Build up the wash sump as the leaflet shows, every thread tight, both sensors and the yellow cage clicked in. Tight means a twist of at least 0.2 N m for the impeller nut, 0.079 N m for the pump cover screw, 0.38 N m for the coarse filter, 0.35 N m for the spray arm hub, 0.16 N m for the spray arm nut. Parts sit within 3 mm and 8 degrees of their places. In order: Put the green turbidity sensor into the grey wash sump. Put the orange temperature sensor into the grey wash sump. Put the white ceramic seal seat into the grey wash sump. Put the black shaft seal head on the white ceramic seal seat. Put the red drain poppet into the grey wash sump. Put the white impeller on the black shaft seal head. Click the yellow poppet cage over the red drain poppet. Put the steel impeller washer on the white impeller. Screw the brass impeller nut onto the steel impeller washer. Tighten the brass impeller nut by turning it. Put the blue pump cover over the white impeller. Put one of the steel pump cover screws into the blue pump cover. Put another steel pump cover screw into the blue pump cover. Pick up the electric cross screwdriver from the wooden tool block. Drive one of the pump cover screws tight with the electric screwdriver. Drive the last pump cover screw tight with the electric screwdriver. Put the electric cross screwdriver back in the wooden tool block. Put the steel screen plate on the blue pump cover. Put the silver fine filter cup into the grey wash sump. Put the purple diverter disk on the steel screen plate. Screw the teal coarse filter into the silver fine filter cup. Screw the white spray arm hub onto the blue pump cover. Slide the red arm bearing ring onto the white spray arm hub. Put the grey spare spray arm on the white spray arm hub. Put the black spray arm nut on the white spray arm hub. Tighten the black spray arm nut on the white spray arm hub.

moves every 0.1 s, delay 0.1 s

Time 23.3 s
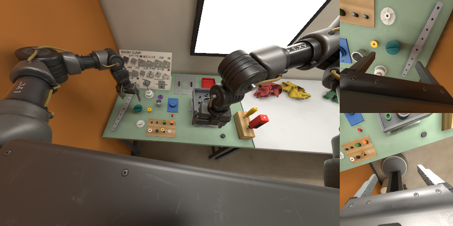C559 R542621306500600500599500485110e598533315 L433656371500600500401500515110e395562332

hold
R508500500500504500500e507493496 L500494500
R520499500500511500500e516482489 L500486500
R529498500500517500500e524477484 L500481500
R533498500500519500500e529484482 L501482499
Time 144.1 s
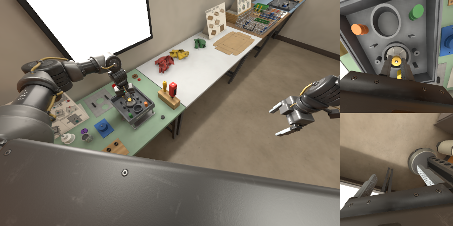C559 R622620308500600500479500402110e652533259 L429660371500600500405500469024e393570329

L500500500500542500500
L500500500500553500500
L500500500500555500500e501488503
L500500500500556500500
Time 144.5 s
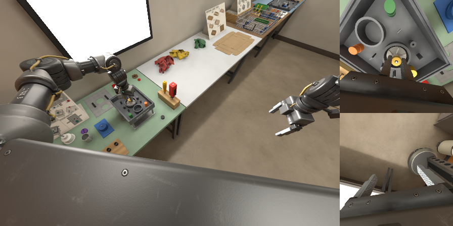C559 R622620308500600500479500402110e652533260 L429660372500600500404500527024e393569329

L500500500500556500500
L500500500500555500500
L500500500500555500500
L500500500500556500500
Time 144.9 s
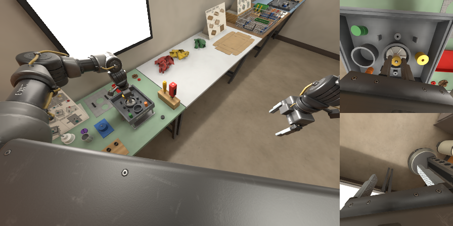C559 R622620308500600500479500402110e652533260 L429660371500600500451500587024e393564331

L500500500500556500500e503488503
L500500500500555500500
L500500500500555500500
L500500500500555500500
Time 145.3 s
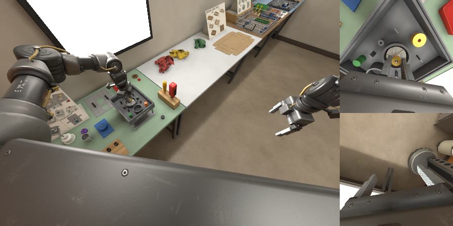C559 R622620308500600500479500402110e652533260 L429660372500600500527500596024e395560332

L500500500500556500500e505489504
L500500500500556500500
L500500500500555500500
L500500500500555500500
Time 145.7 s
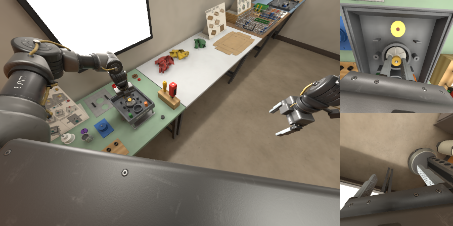C559 R622620308500600500479500402110e652533260 L429660372500600500582500557024e396556333

L500500500500556500500
L500500500500556500500e503496502
L500500500500556500500e500501500
L500500500500556500500
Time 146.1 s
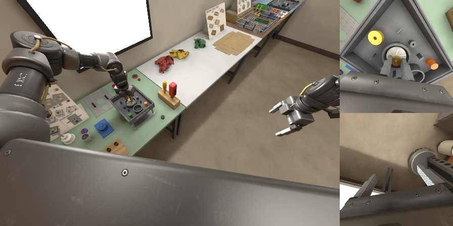C559 R622620308500600500479500402110e652534260 L429660371500600500596500473024e398553334

L500500500500556500500e500500500
L500500500500555500500e499501499
L500500499500552500500e498502499
L500500500500534500500
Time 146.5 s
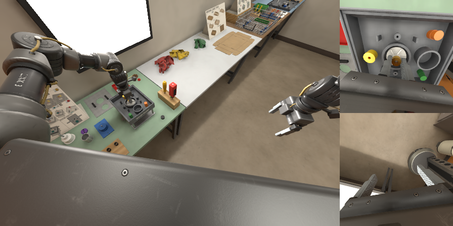C559 R622621308500600500479500402110e652534260 L429661371500600500557500418024e398554334

L500500500500514500500
hold
hold
L500500500500515500500e499501499
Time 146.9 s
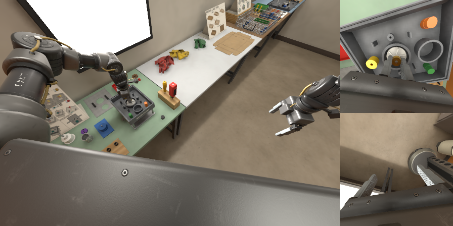C559 R622620308500600500479500402110e652533260 L429661371500600500530500405022e398554334

L500500500500527500500
L500500500500523500500
Le498502498
hold
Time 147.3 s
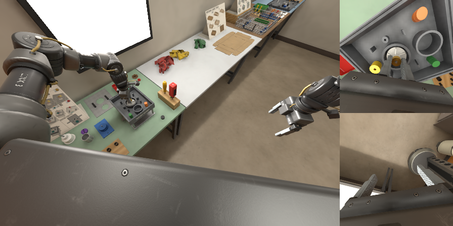C559 R622621308500600500479500402110e652534260 L429661372500600500505500400024e398554334

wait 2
L500500500500500500540
L500500500500500500540
L500500500500500500540
L500500500500500500540
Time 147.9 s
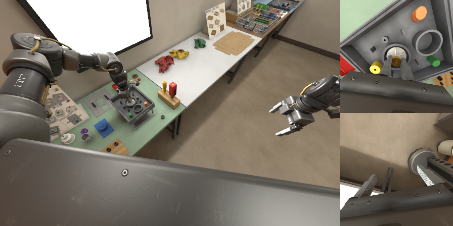C559 R622620308500600500479500402110e652533259 L429660371500600500504500400024e397554334

L500500500500500500540
L500500500500500500532
hold
hold
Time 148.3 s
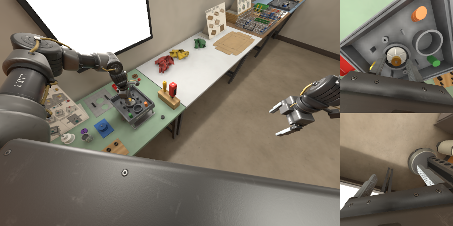C559 R622620308500600500479500402110e652533259 L429660371500600500504500400062e397554334

hold
hold
L499495499
L499487499
L494480495500498500500
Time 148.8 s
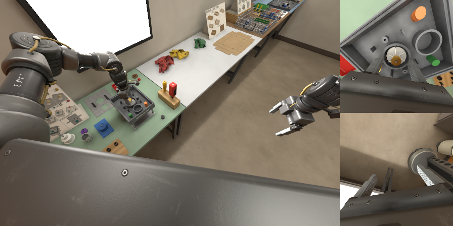C559 R622620308500600500479500402110e652533259 L429660371500600500504500400065e397554333

L483478486500495500500
L470477478500492500500
L462479472500490500500
L459486470499489499500
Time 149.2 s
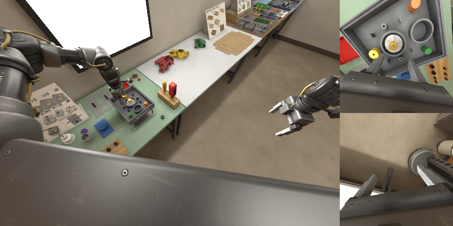C559 R621620308500600500479500402110e652533259 L421650365500600500512501401065e388548329

L458498469499488499500
L460511469499488500500
Re500499500 L462522471500489501500e468517470
L463528473500489500500
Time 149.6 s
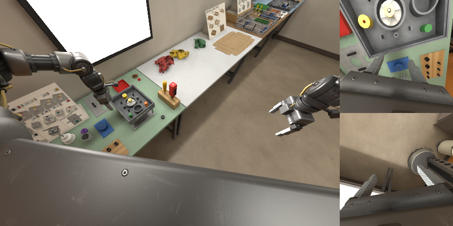C559 R622620308500600500479500402110e653533260 L406649354500600500527500404065e371547317

L464531473500489500500
L464532472500488500500
L464532473500488500500
L466531474500489500500
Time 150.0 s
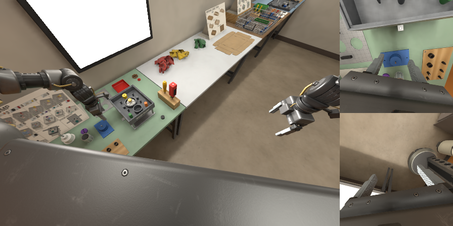C559 R622620308500600500479500402110e652533259 L390663342500600500544500410065e361555305

L469530476500490500500e487517478
L477527483500492500500
L487525491
L496519497
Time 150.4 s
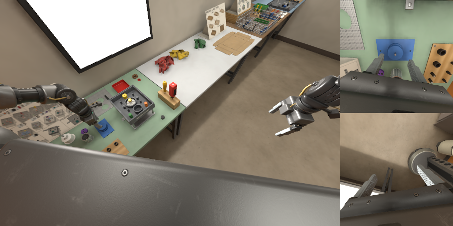C559 R622620308500600500479500402110e652533260 L379674334500600500554500416065e356561297

L500510500
L501504500
L501501500
L500500500500499500500
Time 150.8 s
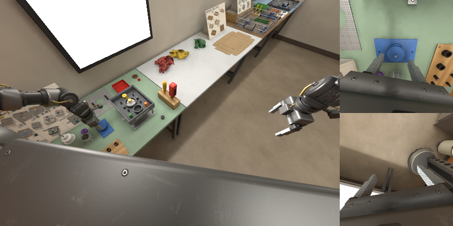C559 R622621308500600500479500402110e652533259 L378680333500600500555500417065e357564298

L500500500
hold
hold
hold
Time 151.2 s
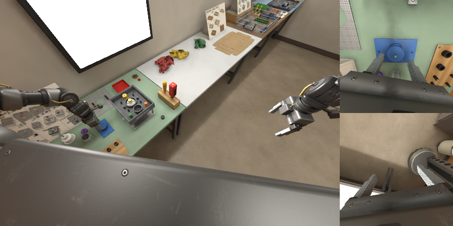C559 R622620308500600500479500402110e652533260 L378680333500600500556500417065e357564298

L500510501
L500521502
L499525502
L500521502
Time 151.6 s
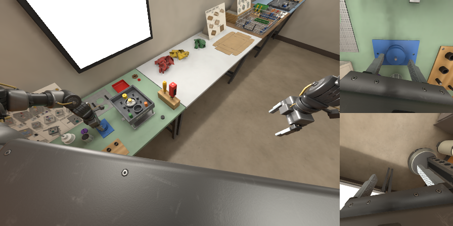C559 R622620308500600500479500402110e652533260 L378684334500600499556499417065e359567300

L500513501
hold
hold
L500499499
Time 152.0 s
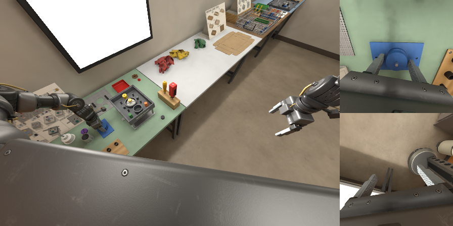C559 R622620308500600500479500402110e652533259 L378690334500600499556499417065e361570301

hold
L500500500501500500460
L500500500501500500460
L500500500500500500460
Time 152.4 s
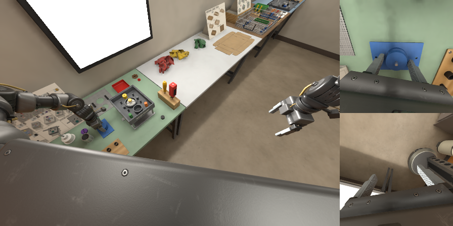C559 R622620308500600500479500402110e652533259 L378690334500600500556500417065e361570301

hold
L500500500500500500460
L500500500500500500490
L500500499500500500490
L500500499500500500490
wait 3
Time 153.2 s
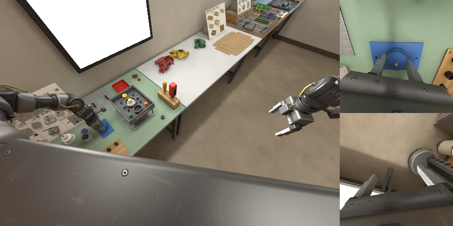C559 R622620308500600500479500402110e652533260 L378690334500600500556500417052e361570301

hold
L500485501500494500500
L500469501500487500500
L500458500500482500500
L500456499499481500500
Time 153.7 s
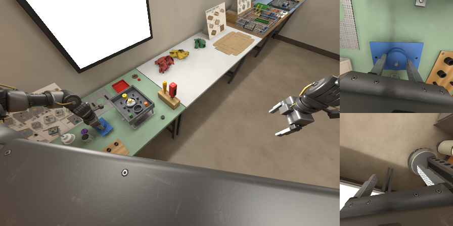C559 R622620308500600500479500402110e652533259 L378682334500600500565500424052e358567299

L500455499499480500500
L501456500500480500500
L502457502500480500500e492480490
L505458505500480500500e496484495
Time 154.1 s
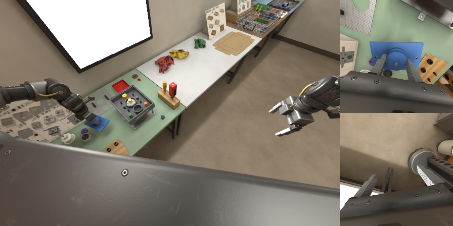C559 R622620308500600500479500402110e652533260 L378664334500600501584500446052e353559292

L514463511499480500500e502488505
L523470516499481500500e508490516
L531481523500481500500e515496526
L535490526500480500500e520499533
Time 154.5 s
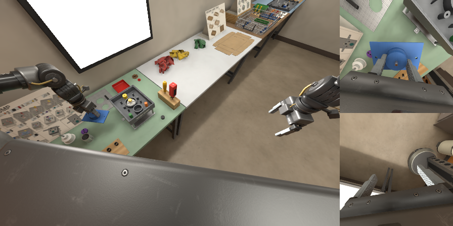C559 R622620308500600500479500402110e653533260 L385650339500600500596500471052e353553294

L536495527500480500500
L536496527500480500500
L535496525500481500500
L536496525500481500500
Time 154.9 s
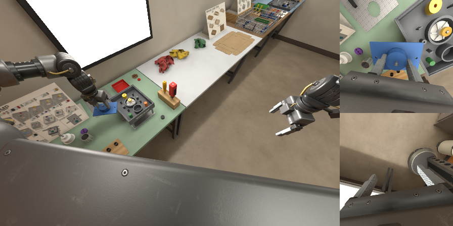C559 R622620308500600500479500402110e652533259 L399647349500600500600500499052e362552306

L536496526500480500500
L536496527500480500500
L536496526500480500500
L536496526501480500500
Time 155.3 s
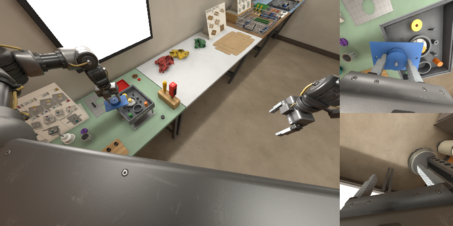C559 R622620308500600500479500402110e652533259 L414646360500600500596500527052e374553319

L535496525501481500500e534497524
L533498524500482500500e536494523
L522506517500487500500e527499516
L511516508500493500500e516507509
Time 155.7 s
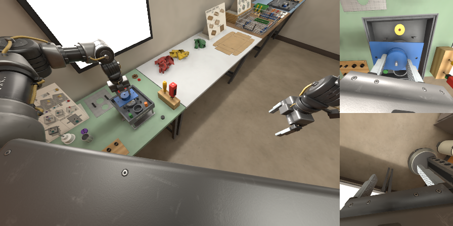C559 R622620308500600500479500402110e652533260 L428646370500600500586500551052e388553329

L502514502
L499509499
hold
hold
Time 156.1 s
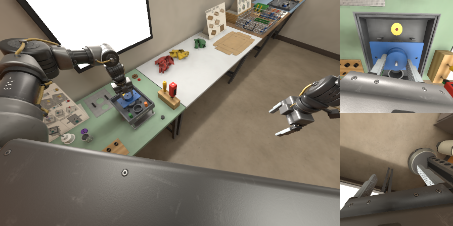C559 R622620308500600500479500402110e652533259 L429650371500600500584500555052e392555331

hold
hold
hold
L499500500
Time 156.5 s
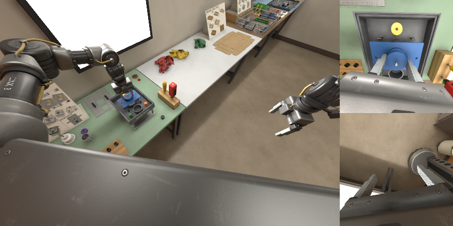C559 R622620308500600500479500402110e652533259 L429651371500600500584500554052e392555331

hold
hold
hold
L501502500
L500505500
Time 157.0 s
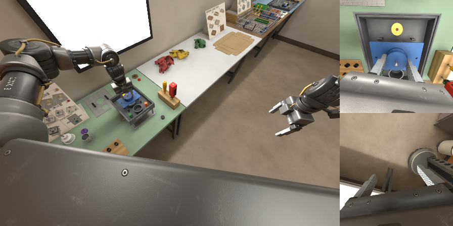C559 R622620308500600500479500402110e652533259 L429651371500600500584500554052e392556331

L500506500
L500506500
L500508500
L500510499
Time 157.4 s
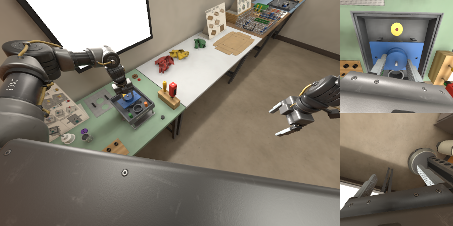C559 R622620308500600500479500402110e652533259 L429653371500600500584500554052e393557331

L500512499
L500512500
L500508500
hold
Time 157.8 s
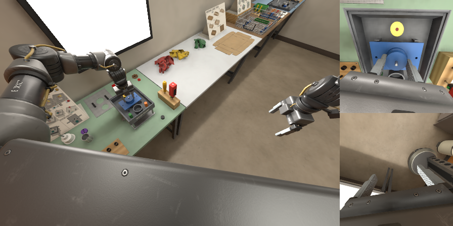C559 R622620308500600500479500402110e652533259 L429658371500600500584500554052e394560331

hold
L499501499500499500510
L499501500500499500507
hold
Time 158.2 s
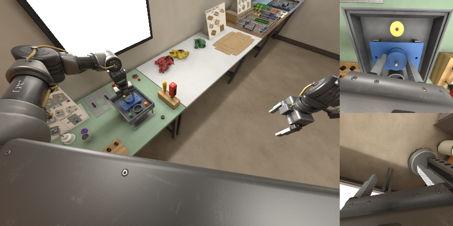C559 R622620308500600500479500402110e652533260 L429659371500600500584500555059e394560331

L500500500
hold
hold
L500497500
L500493500
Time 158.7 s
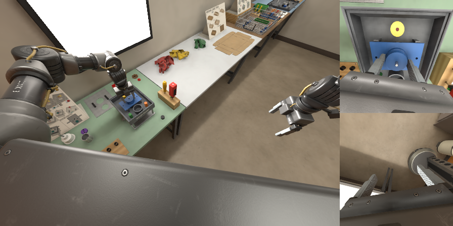C559 R622620308500600500479500402110e652533260 L429659371500600500583500555059e394561331

L500486500
L500480500
L496478491
L489480477
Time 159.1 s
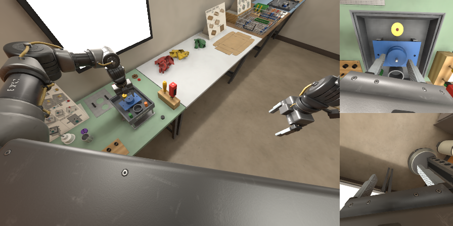C559 R622620308500600500479500402110e652533259 L429653371500600500583500555059e392558331

L481482462
L477483454
L475484450
L475485449e462485469
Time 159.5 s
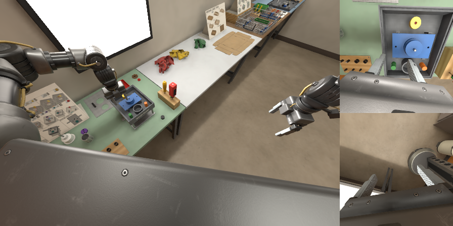C559 R622620308500600500479500402110e652533260 L421645356500600500583500555059e379553323

L475491449e465484468
L476500448e466493467
L476511449e470506465
L476520451e472511465
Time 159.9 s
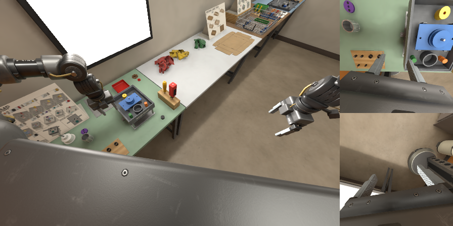C559 R621621308500600500479500402110e652533260 L411643335500600500584500555059e364549310

L476526452
L477528453
L478528454
L478528454
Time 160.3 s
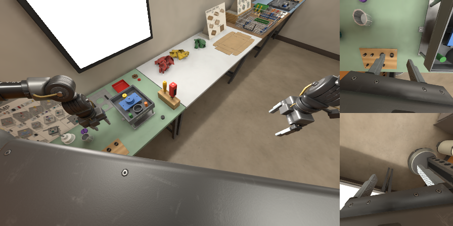C559 R622620308500600500479500402110e653533259 L402653316500600500583500555059e355554295

L477528453
L478527454
L477527454
L477528454
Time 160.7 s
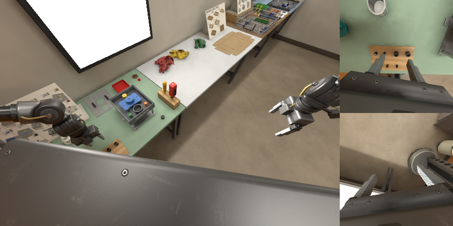C559 R622620308500600500479500402110e652533260 L393665297500600500584500555059e347558280

L478528455
L480526458501499500500
L484525468
L491524483
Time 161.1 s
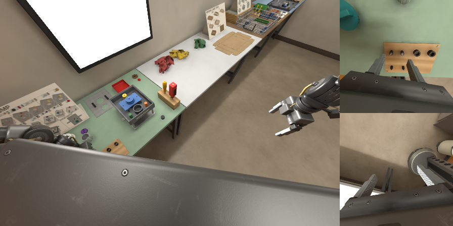C559 R622620308500600500479500402110e652533260 L384676279500600500583500556059e344558268

L497520495e503511506
L500511500
L500504500
L501501501
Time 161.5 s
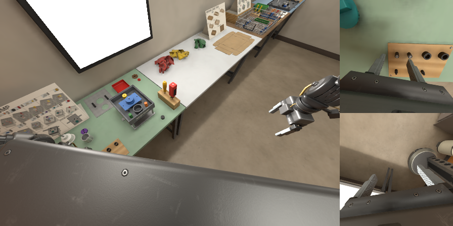C559 R622620308500600500479500402110e652533259 L382683276500600500583500556059e344562269

hold
hold
hold
hold
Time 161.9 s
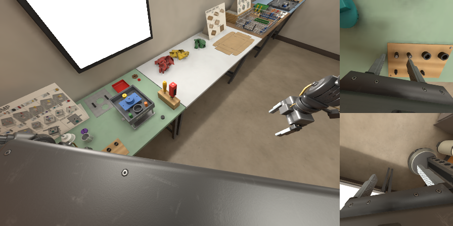C559 R622620308500600500479500402110e652533260 L383683277500600500583500556059e344562269

hold
hold
L500500499500500500460
hold
L500500500
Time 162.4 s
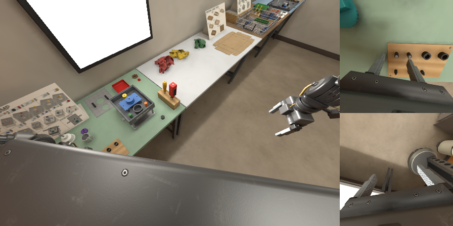C559 R622620308500600500479500402110e652533260 L383683276500600500583500556057e344562269

hold
hold
hold
L500501500
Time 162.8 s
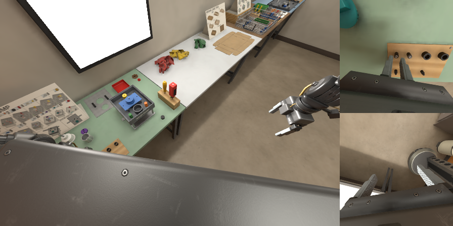C559 R622620308500600500479500402110e652533259 L383683277500600500583500556019e344562269

L500509500
L500516500
L500513500
L500505501
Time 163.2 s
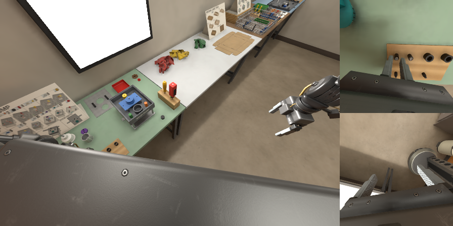C559 R622620308500600500479500402110e652533260 L383687277500600500583500556019e345564271

hold
hold
L500500500500500500480
L500500500
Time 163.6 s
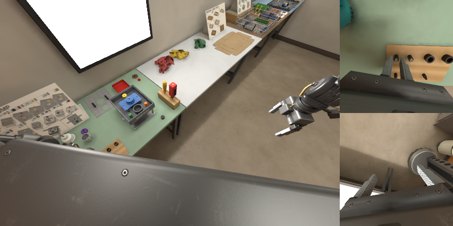C559 R622620308500600500479500402110e652533260 L383688277500600500583500556019e346565272

hold
hold
hold
hold
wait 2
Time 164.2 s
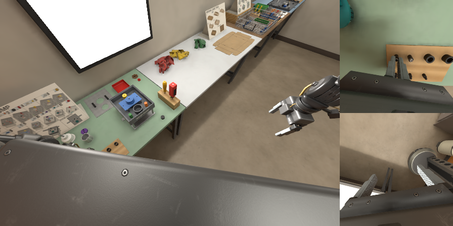C559 R622620308500600500479500402110e652533260 L383688277500600500583500556008e346565272

L500487500
L502475504
L507473517
L514477532
